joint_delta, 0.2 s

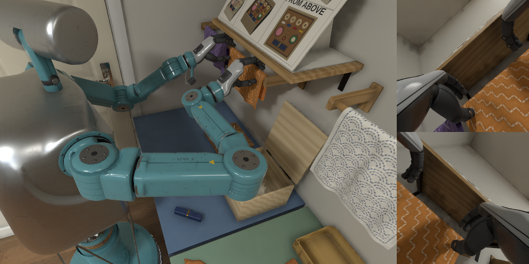R joints 95 43 -89 121 -25 -94 88, 609 -202 448, 93 -27 -26, 25 -7 97, 34, tips 15 23 124, 21 71 125, 4 72 125. L joints 59 4 -38 94 -25 -31 50, 670 -23 447, 90 -36 -26, -24 9 -97, 33, tips 15 -23 125, 21 -71 126, 4 -71 125. Torso joints 276. Base. Camera 30 -611 807, 48 57 -67, 77 -63 2

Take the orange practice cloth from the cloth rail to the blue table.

R495500501478496521510500t500500500i500500500m500501500 L505487507467488523506499t500500500 B500500500
